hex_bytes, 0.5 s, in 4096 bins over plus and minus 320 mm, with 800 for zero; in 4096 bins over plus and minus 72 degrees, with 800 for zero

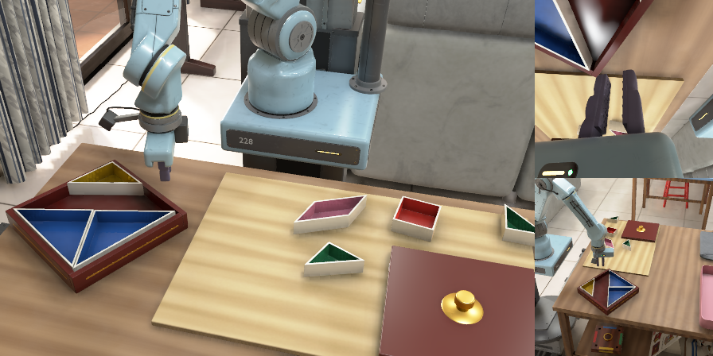R -171 622 854, -1 100 0, -5 0 100, 15. Camera 718, 0 60 80, 100 -1 0

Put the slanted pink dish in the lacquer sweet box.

4827067FB800801791CAA
